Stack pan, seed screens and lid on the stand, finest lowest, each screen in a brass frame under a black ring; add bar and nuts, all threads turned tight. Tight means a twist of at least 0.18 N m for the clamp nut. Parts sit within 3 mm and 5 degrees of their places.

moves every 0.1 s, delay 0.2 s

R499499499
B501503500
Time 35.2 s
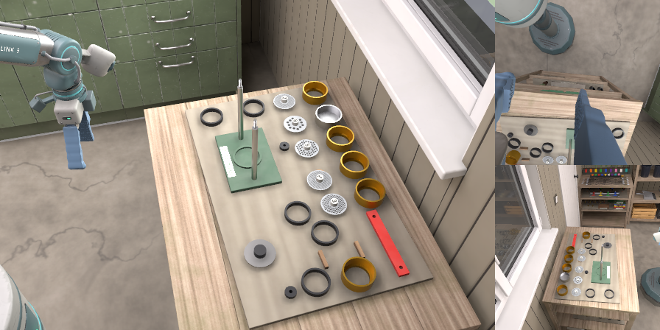C550 R407726458500600499497501600090e367608390

B503509500
B506518500
B510528500
B513538500
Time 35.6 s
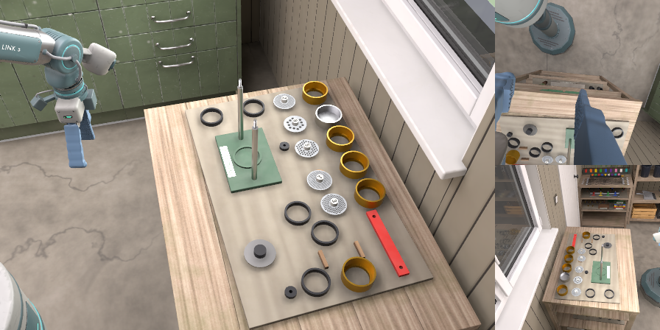C550 R407726460500600499497501600090e367608391

B516546500
B518552500
B520558500
B521562500
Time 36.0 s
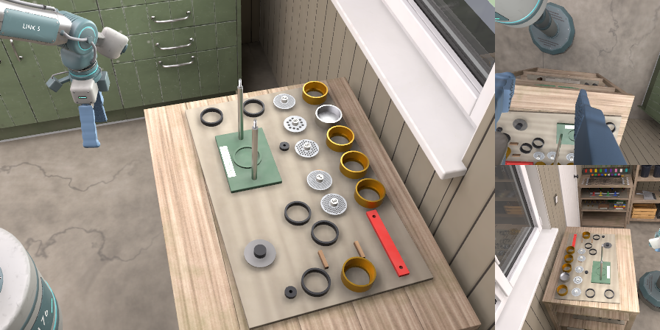C550 R413727477500600499497501600090e372608406

B522566500
B523568501
B523568501
B523567500
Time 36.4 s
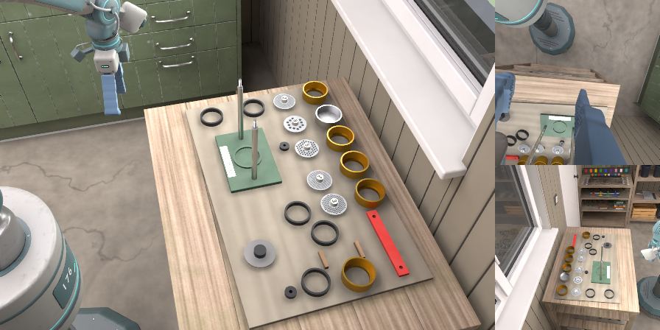C550 R421727504500600499497501600090e380608432

B522564500
B521560500
B519555500
B517549500
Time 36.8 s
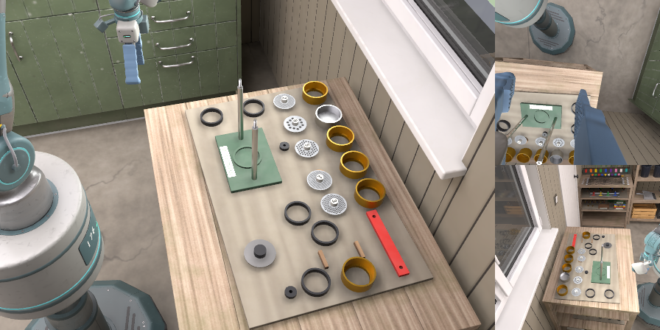C550 R429727532500600499497501600090e388608460

B514541500
B511533500
B508524500
B505515500
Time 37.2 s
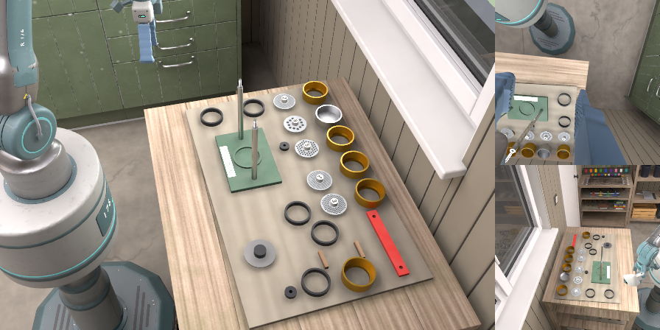C550 R435727551500600499497501600090e395608481

hold
hold
hold
hold
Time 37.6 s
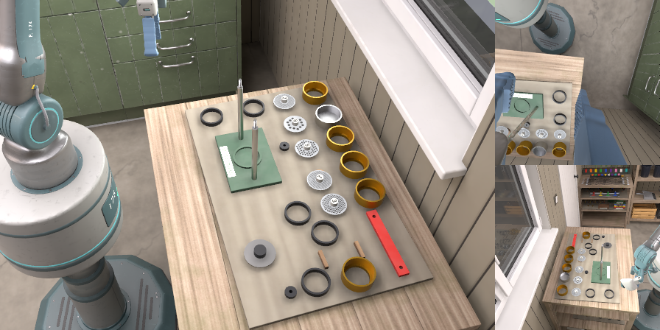C550 R437727557500600499497501600090e397608488

hold
hold
hold
R508499497500500500460
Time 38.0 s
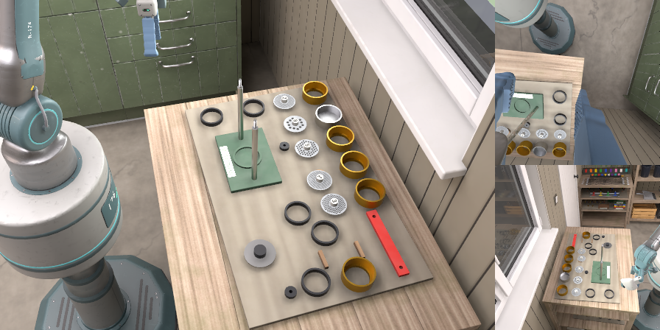C550 R436727557500600499497501600090e397608488

R519500496500501500460
R532502494500504500460
R540504492500507500460
R546507491501511499470
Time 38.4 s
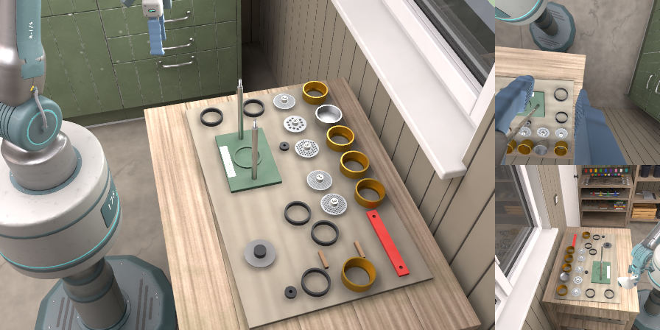C550 R442727556499600499498501600056e399609489

R550509490501514499500
R552510490502516499500
R553511491502517499500
R553512491502518498500
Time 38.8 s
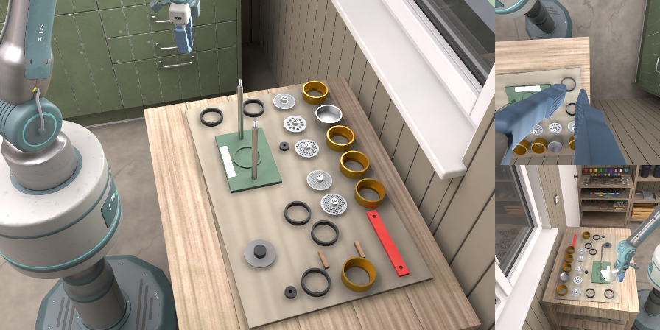C550 R462731552499600500515500599020e408613491

R553513491502518498500
R553513490502518498500
R552512490502518498500
R552512491502518497500
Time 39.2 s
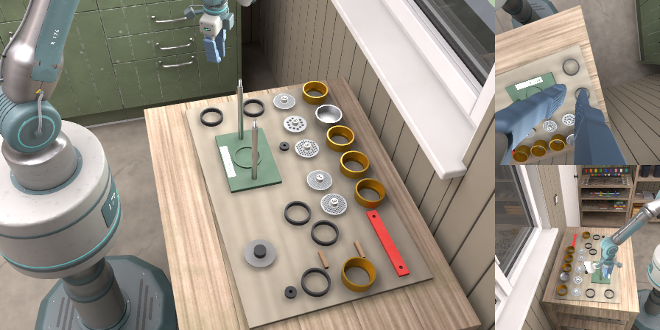C550 R484736549500600503540497592020e421619493

R552512491503519497500
R553513491503519497500
R553513490502518497500
R553513490501518497500
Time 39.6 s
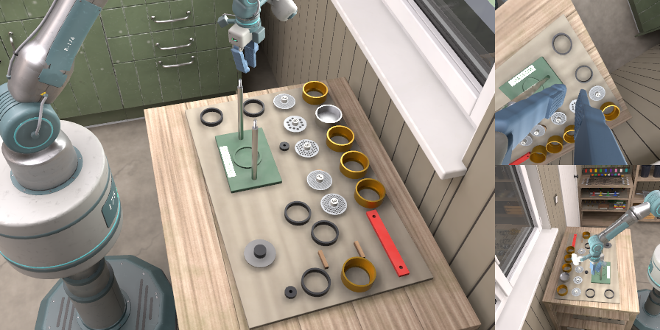C550 R507742545504600506563493578020e434628494

R552513491501518498500
R552514491502518498500
R552515490501518497500
R551516490501517497500
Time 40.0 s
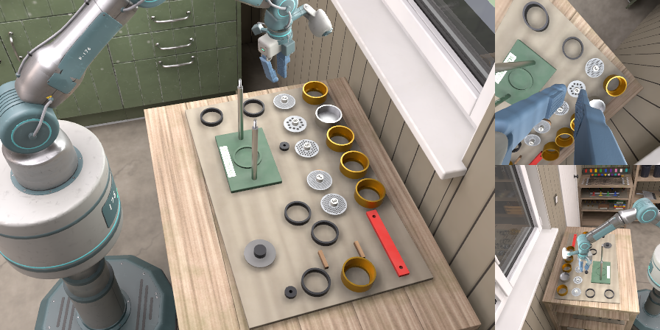C550 R529749541507600506580491559020e447640495

R549518491500515498500
R542521492500512499500
R533521494500508499500
R521518496501504498500
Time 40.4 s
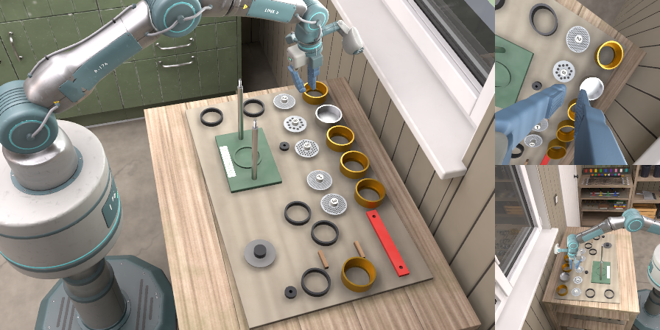C550 R552758537510599504592489537020e463664495

R512513497
R505506498500501499500
hold
hold
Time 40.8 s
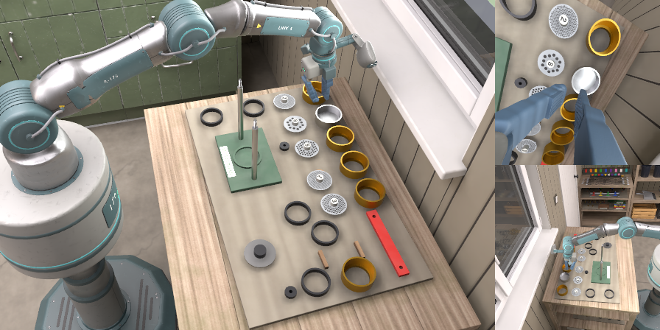C550 R559764536511599504594488533020e467675495

hold
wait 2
R498498499
R497497498
hold
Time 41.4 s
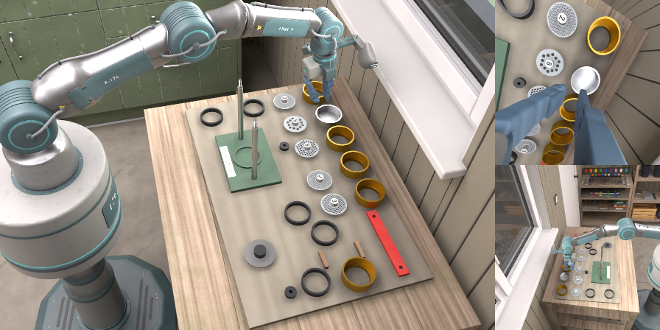C550 R559764536511599504594488533020e467675495

hold
hold
R498499499
R498504499e502512500
R498513499e502520500
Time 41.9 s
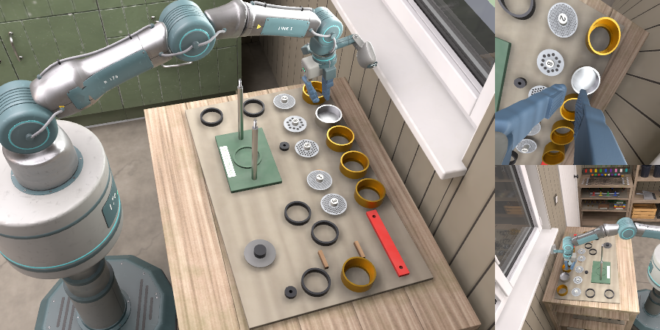C550 R559764536511599504594488533020e467674495

R498522498e502527500
R499524498e502529500
R499520498e502527500
R499517499e502525500
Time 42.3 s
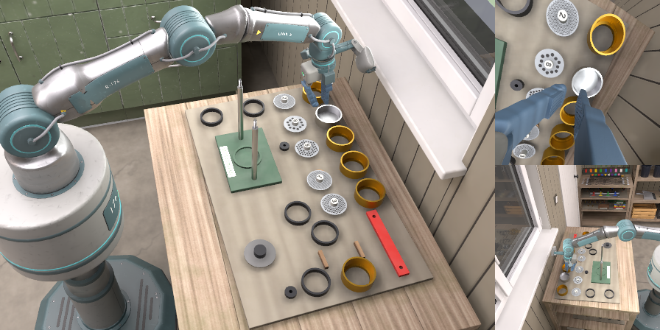C550 R559770536511599504594488533020e467679495

R498514499e501523500
R498514499e501524500
R498509499e501521500
hold
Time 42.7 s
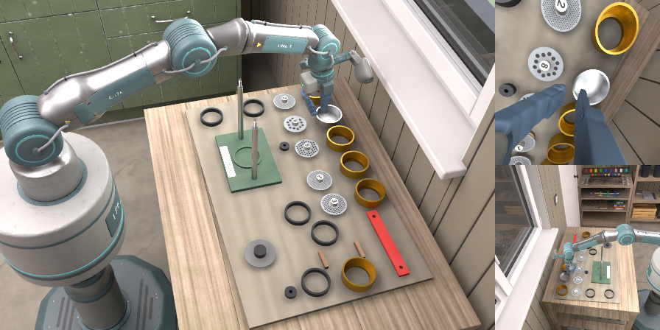C550 R559778536511599504594488533020e467687495

hold
hold
hold
hold
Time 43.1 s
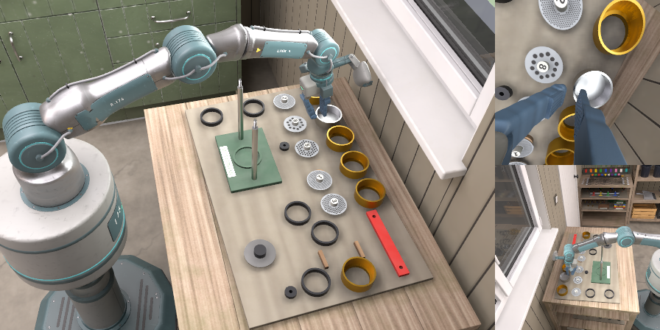C550 R559780536511599504594488533020e467691495

R497501503
R495505507500499500500
R497514506
R500522502
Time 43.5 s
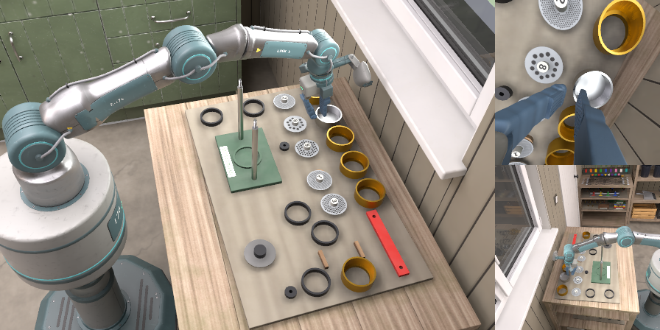C550 R558781536511599504594488533020e467691495

R502522500
R501516500501500499480
R499508499
R497504498
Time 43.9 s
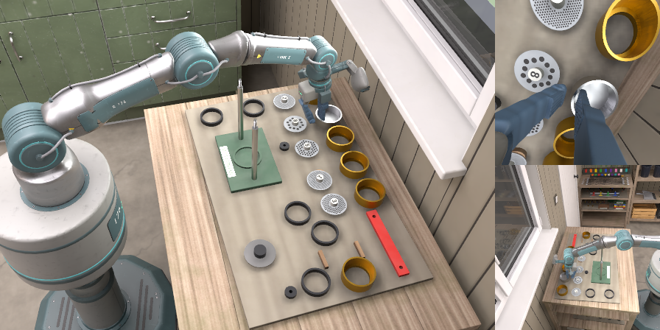C550 R558789538511599504593489534020e468698496

R497500498500500500500
hold
hold
hold
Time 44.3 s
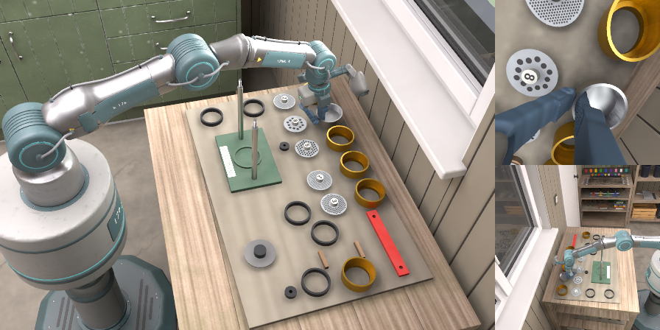C550 R558792538511599504593488534006e468698496

R497490498
R494480496
R488468492
R478463486
R469462480500499500500
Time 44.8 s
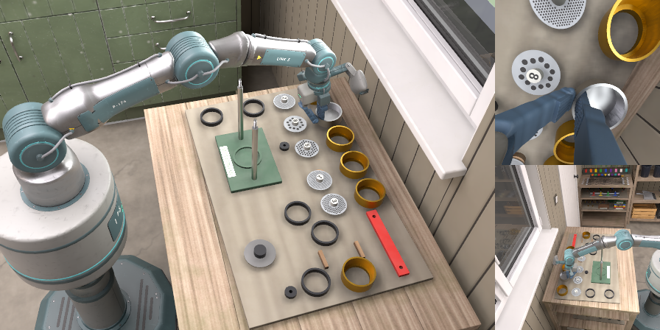C550 R558789538511599504593488534006e467695496

R462464476
R459467473500499500500
R458468473500499500500
R458470473500499501500
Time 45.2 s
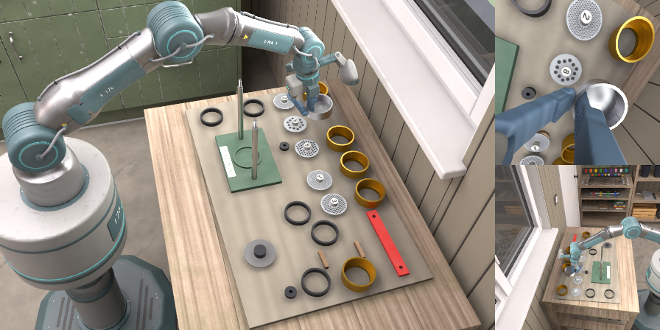C550 R544773530512599505593487535006e456664489

R457472473500498501500
R456474472
R455477471500499501500
R454484471500499501500
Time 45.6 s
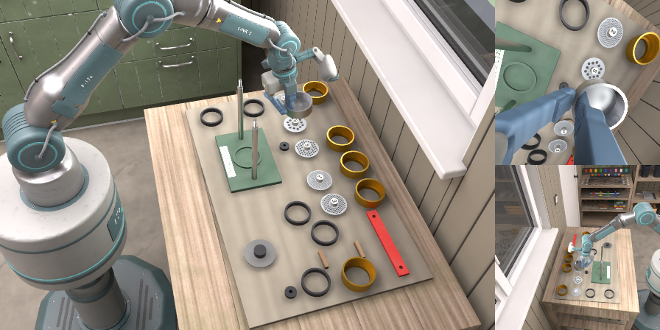C550 R529763520512599505592487536006e445649484

R453492470499498501500
R456506472499499501500
R460519474500501501500
R468533478500503500500
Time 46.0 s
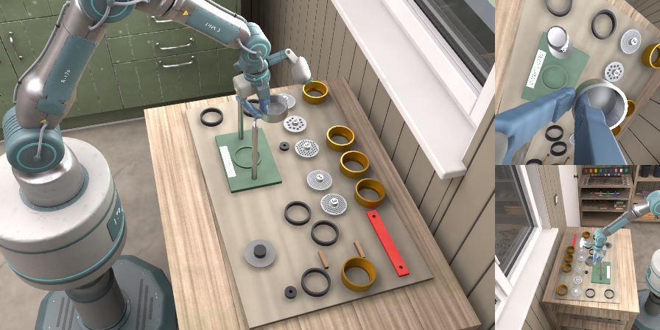C550 R510756508512599506592487538006e431635476

R476541482500504500500
R484542487
R492538490500502500500
R496528494
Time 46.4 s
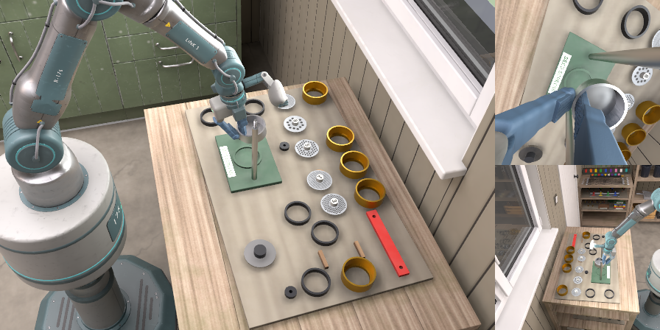C550 R496771498512599505593487534006e431635474

R498519497
R499508499
hold
R499498499500500500500
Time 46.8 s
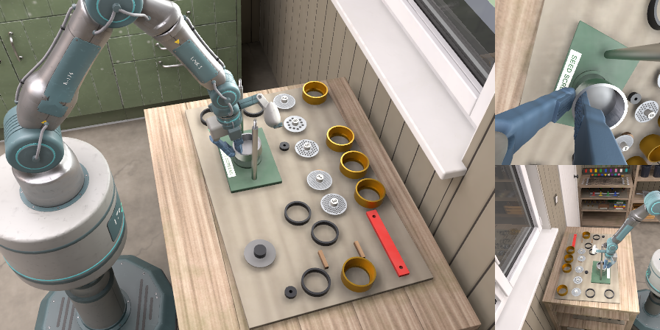C550 R494782497512599505593487533006e436638475

hold
R500499500
R500505503
R500510506
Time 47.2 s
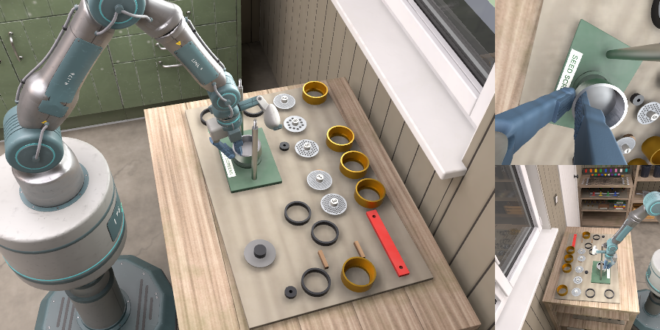C550 R494783497511599505593488533006e437639475

R500510504
R499506501
R497502499
R495500498500501501500
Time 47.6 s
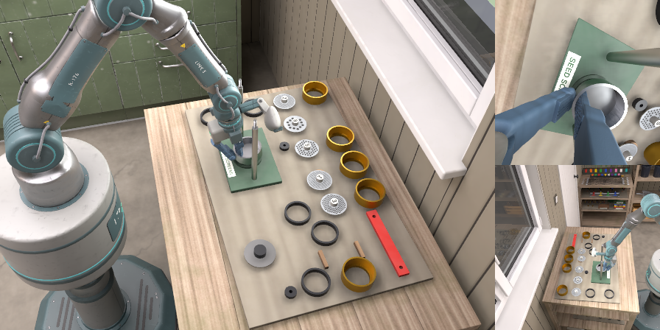C550 R495787498511599505593488533006e439642477

R496500499499501503500
R499500499498500505500
R500500500497500507500
R501500500497500507500
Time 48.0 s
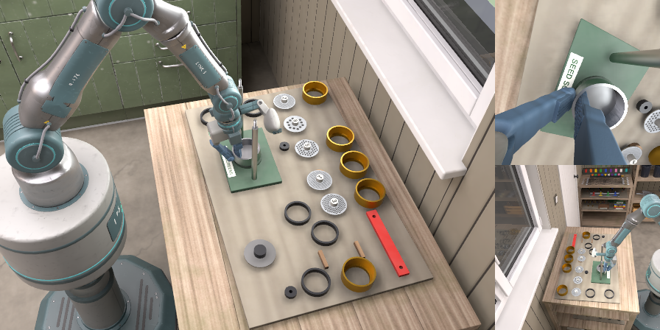C550 R494788498507600503594492533006e440643478

hold
R499500499500500501500
hold
hold
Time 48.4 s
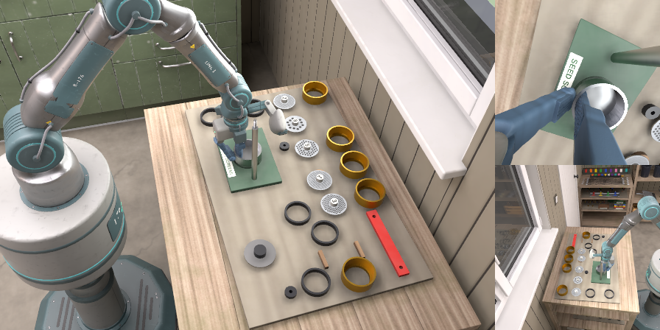C550 R494788498500600500594499533006e442645479

R499499499
R498499499500500500514
hold
hold
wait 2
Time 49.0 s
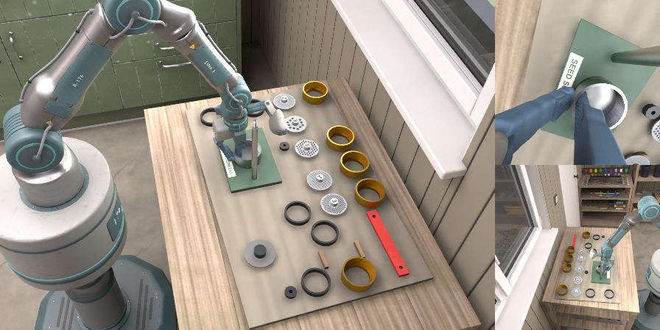C550 R494788498500600500594500533016e442645479

R500497499
R501495500
R501489500
R500484500
R500479499
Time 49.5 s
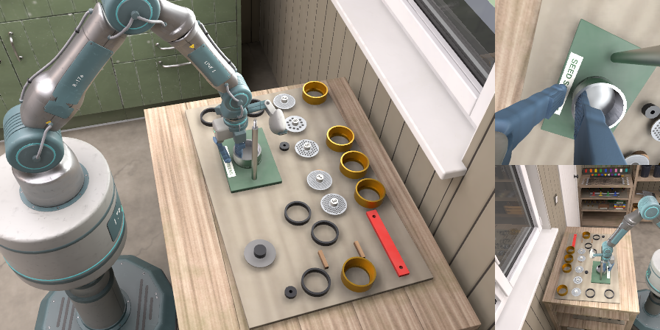C550 R494787498500600500594499533020e442644478

R500476500
R499470502500498500500
R500463506500497500500
R506455509500494500500
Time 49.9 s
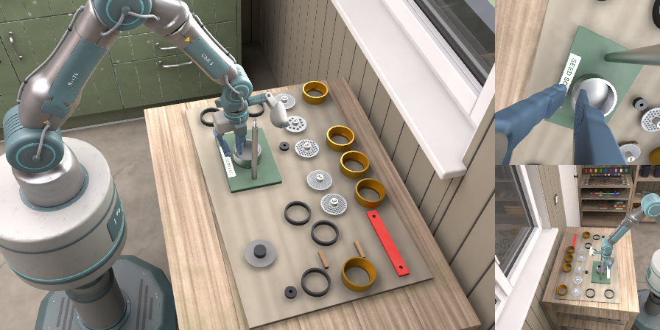C550 R495779499501600501594499533020e436639476

R514453509500492500500
R524460508501493499500
R533471507501496499500
R543485507501499499500
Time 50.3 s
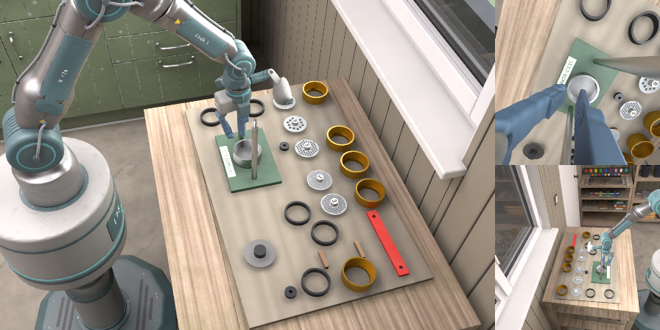C550 R498763502501600500592499540020e430635475

R550496508501502498500
R553505508501503498500
R553510508501503497500
R552514507501503497500
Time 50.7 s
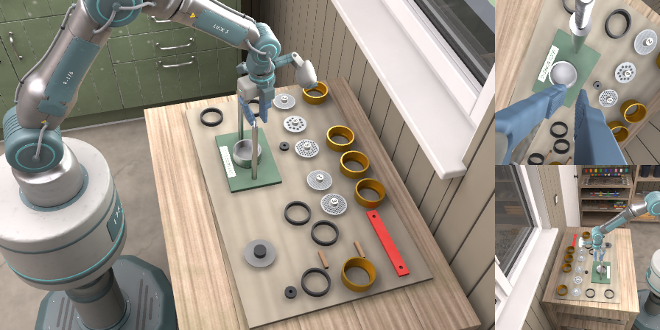C550 R515756505502600502591497542020e437639476

R551517506501503497500
R551519506501503497500
R550521507500504497500
R549523506500504498500
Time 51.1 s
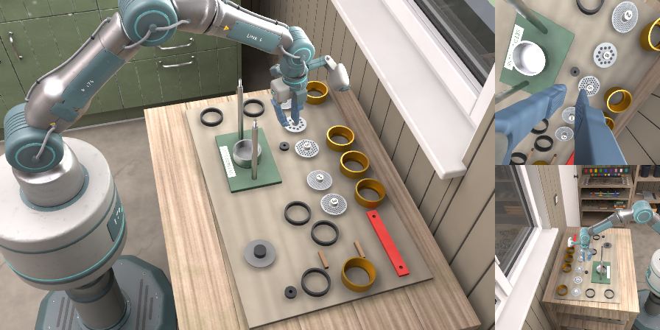C550 R539762509505600503592495538020e456659480

R546526506501503498500
R538528504501502498500
R527528503
R515524502
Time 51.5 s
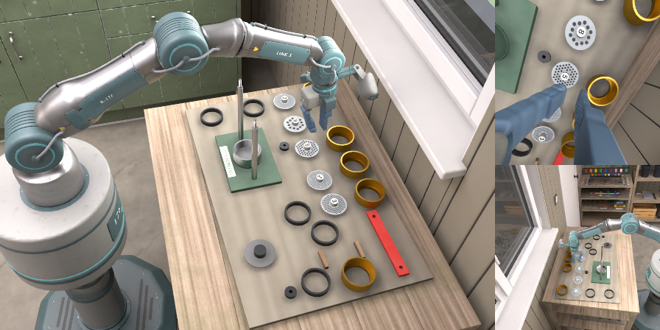C550 R557771511506600502594494534020e466677482

R506518501
R501508500
R499502499500501499500
hold
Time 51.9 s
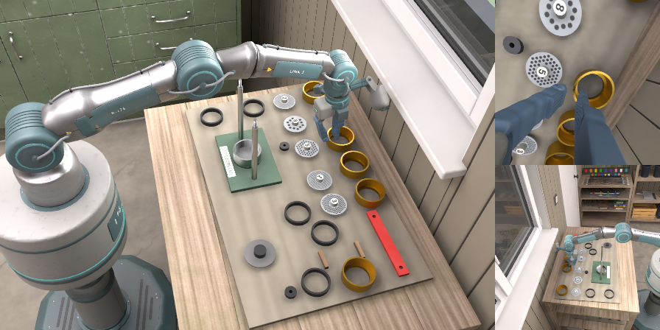C550 R565782513507600502594493533020e472693483

hold
R497501503
R495504507
R496509506
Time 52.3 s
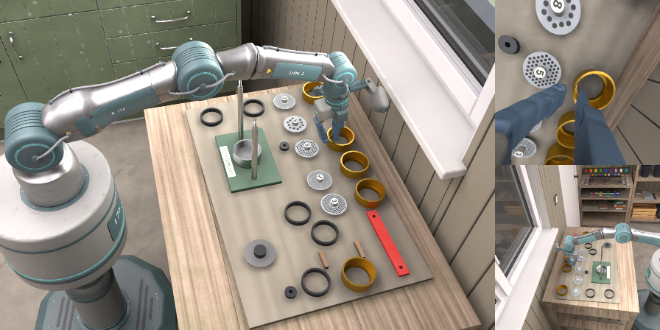C550 R566783513508600502594492532020e472694484

R499513502
R500515499
R499514499501500500480
R499509499
